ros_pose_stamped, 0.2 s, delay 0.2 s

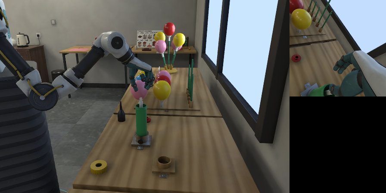R 530 -296 241, 4 0 -100, 100 3 4, 33, tips 15 23 125, 24 71 126, 7 71 125, -10 41 63, -21 39 58. Base. Camera 176 -1103 524, 39 85 -35, 91 -42 -2
pose: {position: {x: 0.5299, y: -0.2964, z: 0.2413}, orientation: {x: 0.695, y: 0.719, z: 0.017, w: 0.014}}
gripper: {position: 0.0327}
thumb: {thumb_x: 0.0150, thumb_y: 0.0233, thumb_z: 0.1245}
index: {index_x: 0.0239, index_y: 0.0712, index_z: 0.1258}
middle: {middle_x: 0.0067, middle_y: 0.0708, middle_z: 0.1254}
ring: {ring_x: -0.0098, ring_y: 0.0410, ring_z: 0.0634}
little: {little_x: -0.0212, little_y: 0.0392, little_z: 0.0581}
base: {forward: 0.0000, left: 0.0000, turn_left: 0.000}

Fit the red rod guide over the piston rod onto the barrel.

pose: {position: {x: 0.5761, y: -0.2211, z: 0.2042}, orientation: {x: 0.668, y: 0.744, z: 0.009, w: 0.008}}
gripper: {position: 0.0364}
thumb: {thumb_x: 0.0150, thumb_y: 0.0207, thumb_z: 0.1240}
index: {index_x: 0.0239, index_y: 0.0727, index_z: 0.1260}
middle: {middle_x: 0.0067, middle_y: 0.0723, middle_z: 0.1255}
ring: {ring_x: -0.0098, ring_y: 0.0410, ring_z: 0.0654}
little: {little_x: -0.0213, little_y: 0.0390, little_z: 0.0595}
